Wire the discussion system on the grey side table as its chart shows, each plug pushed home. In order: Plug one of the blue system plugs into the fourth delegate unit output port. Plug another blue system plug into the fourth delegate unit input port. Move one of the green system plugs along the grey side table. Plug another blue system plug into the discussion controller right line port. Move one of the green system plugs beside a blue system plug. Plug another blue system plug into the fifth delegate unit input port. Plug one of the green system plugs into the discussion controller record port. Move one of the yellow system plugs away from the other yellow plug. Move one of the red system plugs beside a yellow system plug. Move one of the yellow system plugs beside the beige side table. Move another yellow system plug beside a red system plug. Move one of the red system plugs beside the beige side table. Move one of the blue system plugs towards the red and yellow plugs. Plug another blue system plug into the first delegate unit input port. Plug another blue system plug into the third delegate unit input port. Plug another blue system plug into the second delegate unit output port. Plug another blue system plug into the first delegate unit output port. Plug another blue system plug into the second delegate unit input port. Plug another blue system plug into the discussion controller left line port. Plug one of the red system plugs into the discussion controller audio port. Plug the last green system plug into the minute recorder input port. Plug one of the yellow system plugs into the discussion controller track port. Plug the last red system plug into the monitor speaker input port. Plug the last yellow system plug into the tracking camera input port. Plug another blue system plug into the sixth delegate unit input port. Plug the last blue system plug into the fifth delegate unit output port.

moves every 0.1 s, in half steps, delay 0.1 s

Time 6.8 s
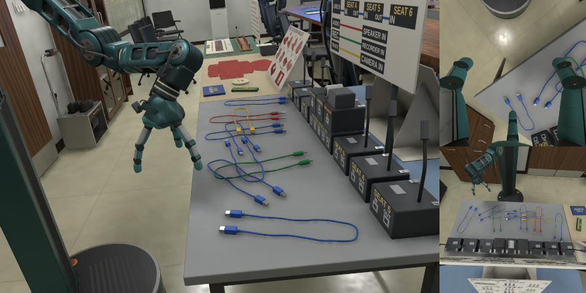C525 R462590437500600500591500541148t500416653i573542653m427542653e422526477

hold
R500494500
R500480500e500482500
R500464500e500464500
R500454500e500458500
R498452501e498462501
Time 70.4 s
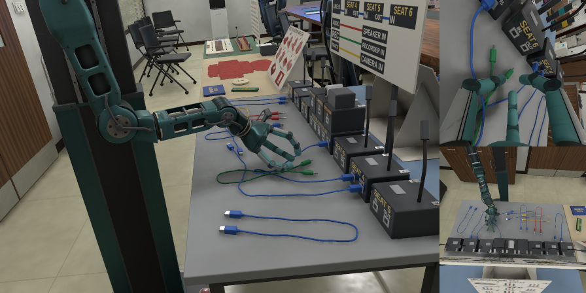C525 R541613463579557478505459409029t500477653i520511652m480512652e436563436

R531508491504500516500
R526512493504500516500
R521516493503500514500
R518518495504500512500
R512520496
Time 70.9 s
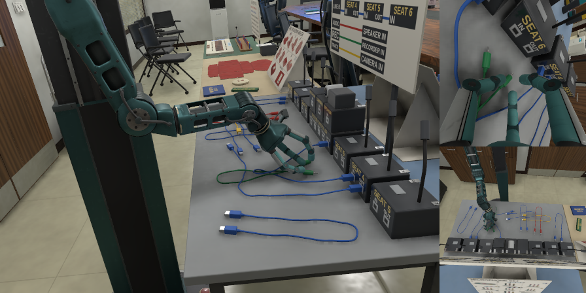C525 R549616461570569481511463408029t500477653i520511652m480512652e448560438

R507520496t500503500i498499500m502499500
R504516500t500503499i498499499m502499499
R503512501t500506498i494496498m507496498
R500510500t500501500i500500501m500500501
R499508498t500502500i497498499m503498499
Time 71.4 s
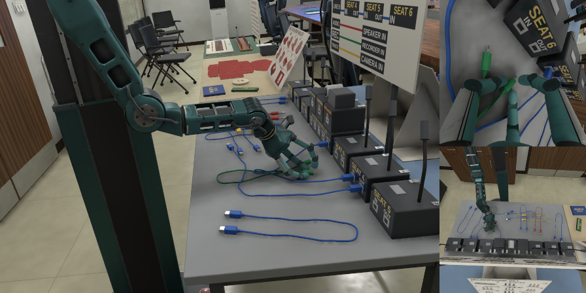C525 R551621460568571482512465407022t500481651i517510651m483510651e452559438

R499506498t500496502i502501501m498501501
hold
Rt500494502
Rt500501502i497498501m502499501
hold
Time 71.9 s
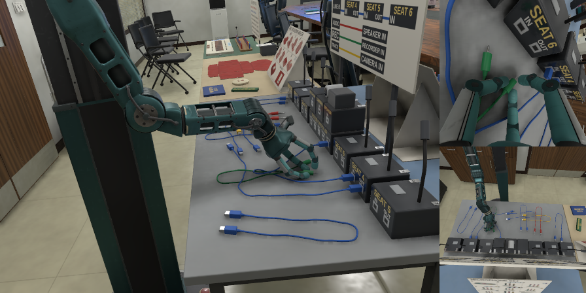C525 R551621460568571482512465407020t500483651i517510652m484509651e452559438

Rt500502501i496498500m503498501
Rt500499500m501500500
Rt500502498i495497497m504497497
Rt500504498i494497496m506497496
Ri495497497
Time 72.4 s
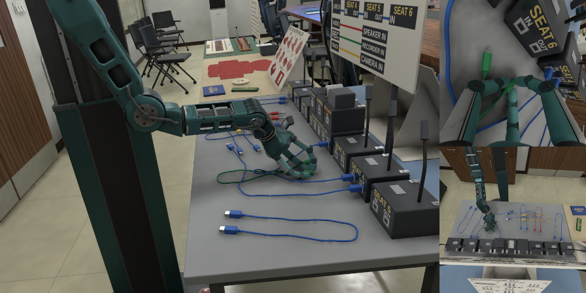C525 R551621460568571482512465407013t500485651i511507651m486508652e452559438

hold
hold
Rt500506498i496498498m509495496
Rt500509496i493496496m512493494
R497492495m513493493
R493476490498502501500
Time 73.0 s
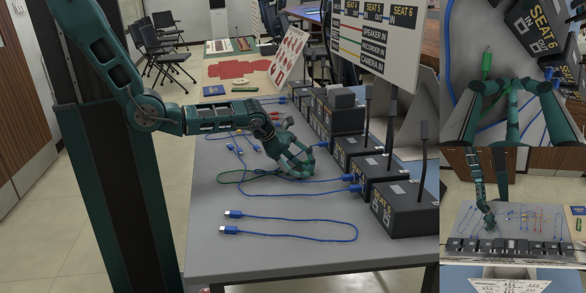C525 R551621460568571482512465407008t500486651i506504648m487508651e452559438

R487462480500504500500t500507497i499499500m510494495
R479458468500506500500t500506497i502501501m508495496
R469460453499512498500i501501501m509494496
R458468441499518498500t500508496i499500499m510493494
R444472432499522498500t500509496i497498498m512492493
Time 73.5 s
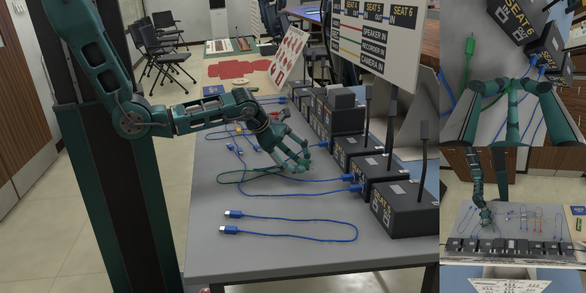C525 R545611451567571477505464407007t500486651i506503648m486508652e444561435

R433470429499520498500i496498498m512492493
R424470436m512492493
R417468449500496500500t500509495m512492493
R412468460498482501500i498499499m512492493
R413468471497470499500m512491493
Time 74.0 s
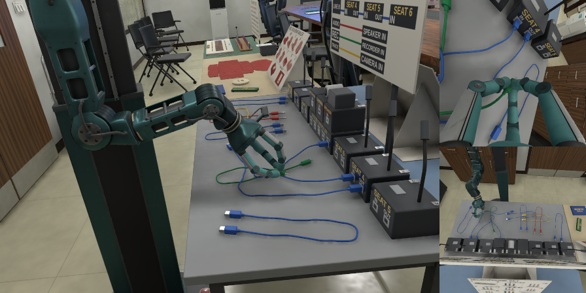C525 R525603435566570473499465406006t500486651i505503647m487508652e424564431

R420472485499464498500m512491493
R427476498500464500500m512491493
R437480513498462501500m512491493
R444482527498462501500m512491493
R451482539500462500500m511491493
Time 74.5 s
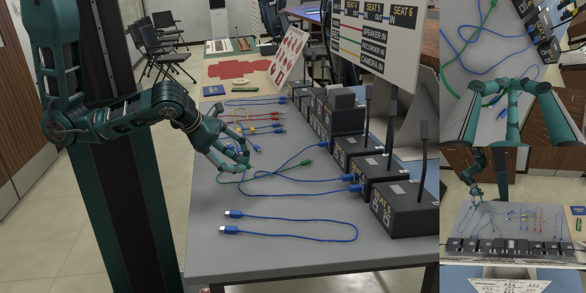C525 R504596434571570495530464412006t500486651i505503647m487508651e406562435

R456484545500462500500m511491493
R462486552500464500500m511490493
R463488560501462502500t500508496i501500500m509491494
R464490561501462502500t500506497i503501501m507492495
R466494565500462500500i503501502m507492495
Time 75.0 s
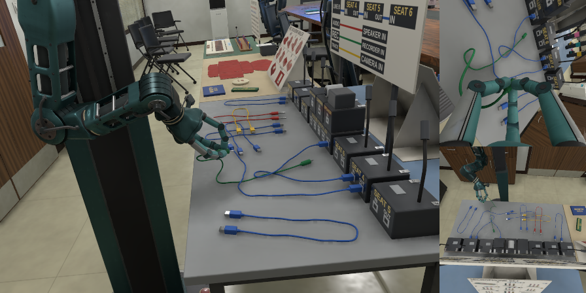C525 R492592449568570521559464427006t500486651i505503648m487508652e400560436

R468498569500464500500m507492495
R470504568500464500500t500504498i502501501m505495497
R472512567500462500500i501500500m505494497
R473518568503462501500m505495497
R476522571503462501500m505494497
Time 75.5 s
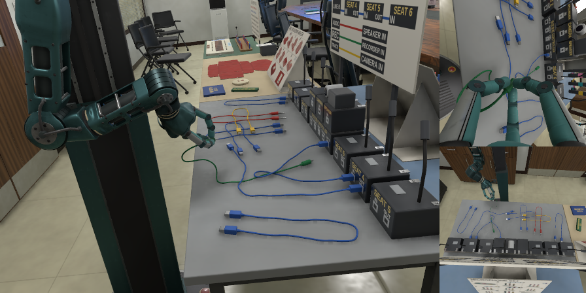C525 R483593468557570543580463453009t500486651i508505649m486508652e400560429

R477528577500464500500t500506497i498499499m506493496
R479534585500466500500t500507497i497498498m508492495
R485538593501468502500t500508497i496497498m509492495
R492538597501474502500t500509496i496497498m510491494
R497536598500480500500i496497498m511490493
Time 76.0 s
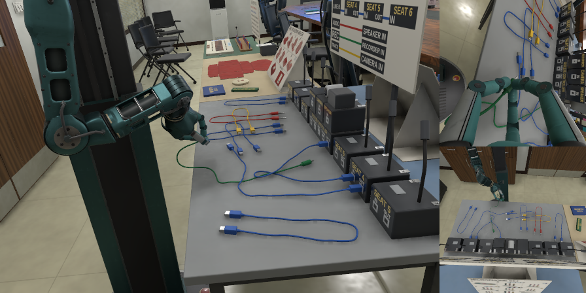C525 R477602492541570559591464480007t500486651i505503648m487508652e410562424

R501536597500486500500t499509495m511490493
R501536592501488502500m511489493
R501536580501490502500m511489493
R503536566502492499500m511489493
R503538546m511489492
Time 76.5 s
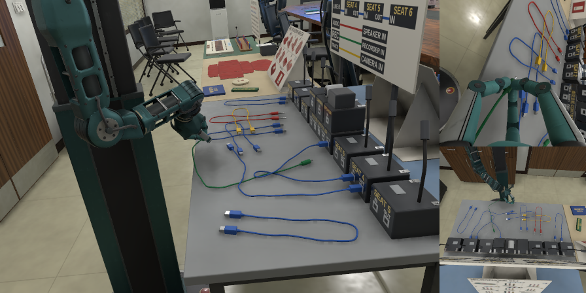C525 R477612517533570563593464491006t500487651i504502648m487508652e425564432

R504538525m511489492
R503532510m511489492
R502524499m511489493
R501514497t499508496i500500499m509491494
R502506499t499506497i502501501m507492495
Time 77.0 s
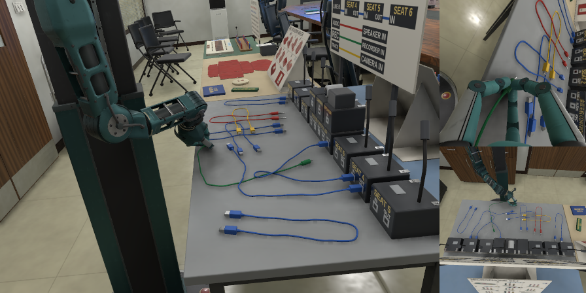C525 R477621522533570564593464492006t500486651i504502648m487508651e429563436

Rm507492495
R500502500m507492495
Rt500505498i503502502m505493497
R500500500t500504498m504494497
Ri501501501m504495498
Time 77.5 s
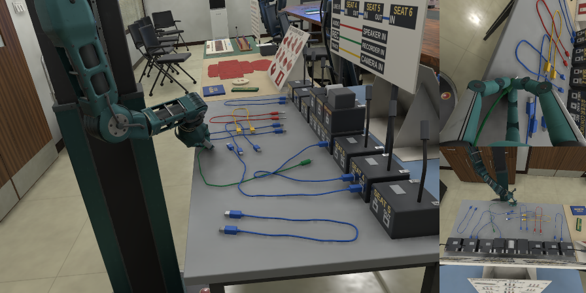C525 R477621522533570564593464492009t500486651i507504649m487508652e430563436

Rt500501499i499499499m502498499
Rt500499500m500500499
Rt500499500i500500499m499501500
Rt500498500i501501500m499501500
Rt500498500i503501500m498501500
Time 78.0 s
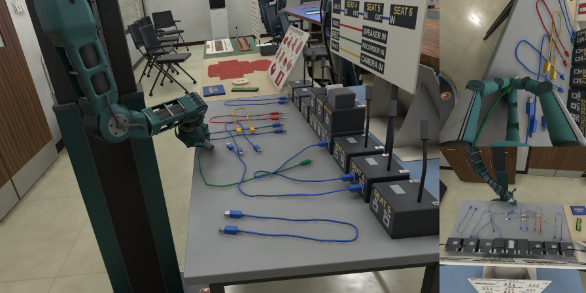C525 R477621522533570564593464492011t500484651i507504649m485509652e430563437

Rt500494500i507504501m495503500
Rt500492501i509505502m495503500
Rt500492502i509505503m495503501
Rt500492502i506504503m496502501
Ri504502502m497502501
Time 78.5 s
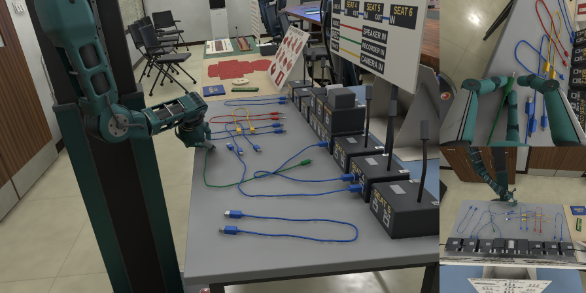C525 R477621522533569564593464492025t500479651i517510651m480511652e430563437

Rt500493502m497502501
R497504499498498501500
Rt500496502i501501500m499500501
Rt500501500i497498498m503498499
R499502498t500505498i492495496m509495496
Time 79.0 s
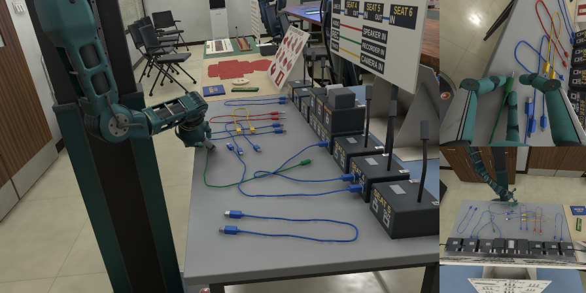C525 R477620522532570564593464493030t500477652i519511652m479512652e430563437

R499486498t500508497i488493494m512493494
R503466496t500497502i504502502m498501502
R517458480504498498500t500495503
R533460460506494499500m493504504
R548464441508490498500m497502501
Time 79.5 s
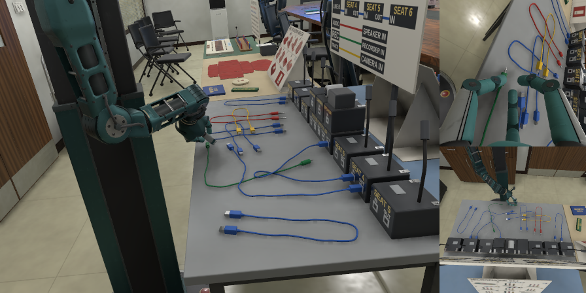C525 R480614519532569565593464494026t500478652i518510652m482510652e429563436

R545476443507492496500
R523490470504496498500
hold
R501500502
hold
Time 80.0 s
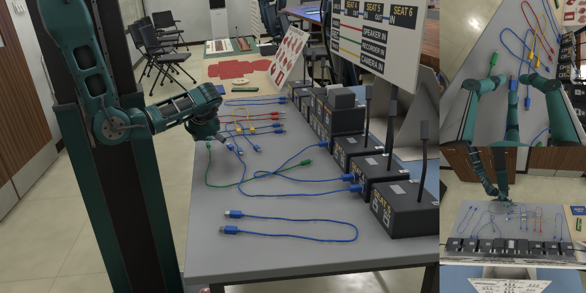C525 R487609510529566570593463497029t500477653i520511652m480512653e430563435

hold
R512494485502498499500
R525488469505496497500
R534490457507494496500
R538498451505494497500
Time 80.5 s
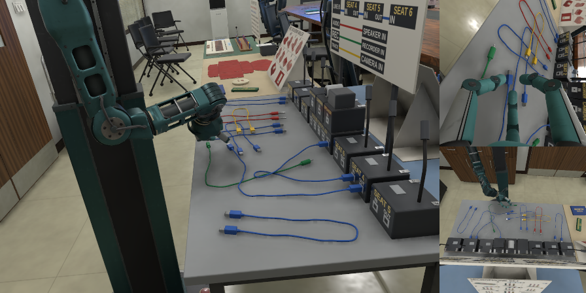C525 R490607505528564572592462498029t500477653i520511652m480512653e431563434

R534506457505494497500
R525510466504496498500
R513506482502498499500
hold
R500500500
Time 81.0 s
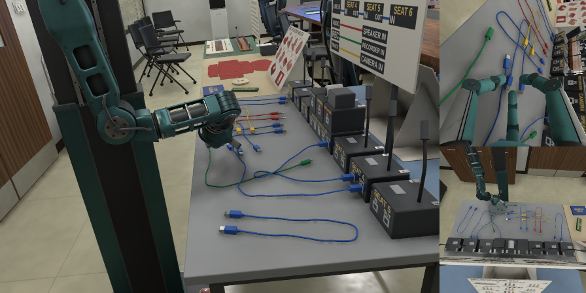C525 R497609497526560576592460500029t500477653i520511652m480512653e435563434

hold
B500500501
B502500510
B505500527
B507500545
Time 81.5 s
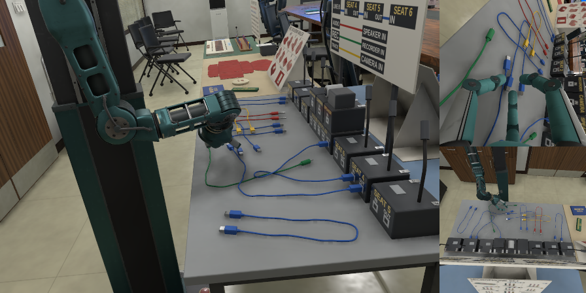C525 R496609498525560576592460502029t500477653i520511652m480512653e435563434

R500500500 B509500556
B510501560
B509501557
B507500546
B505500530
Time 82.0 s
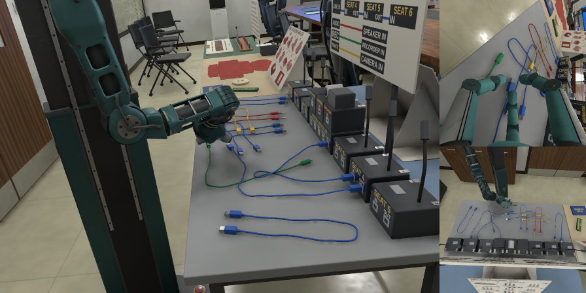C525 R486609508508560579589460521029t500477653i520511652m480512653e440563433

hold
R499500498
hold
hold
hold
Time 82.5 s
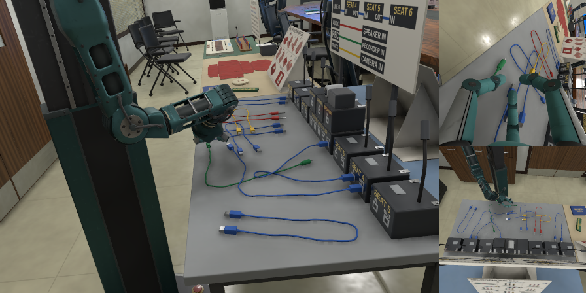C525 R484609510506560580588460524029t500477653i520511652m480512653e441563433

R504500498
R522496491502498499500
R543496480506498499500
R559506471507498501500
R567516469507496501500
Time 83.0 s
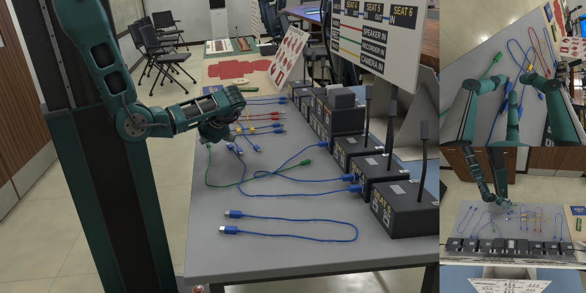C525 R491608506505558581588459524029t500477653i520511652m480512653e444563434

R560520473506496499500
R545520479504498498500
R523512488
hold
R499500498
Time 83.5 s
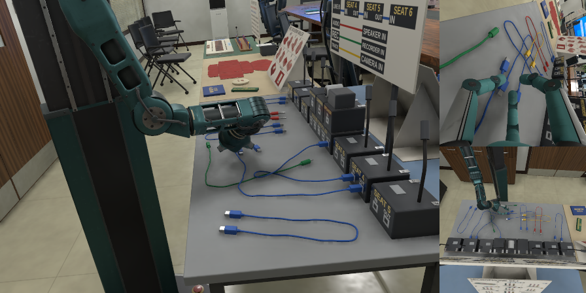C525 R503612501503554584587458524029t500477653i520511652m480512653e455560436

R500500500500500500500
R500500500
R499500503t500502500i498499500m502499500
R497500508500494500500t500505498i495497498m505497498
R495500516500488500500t500502500i498499500m502499500
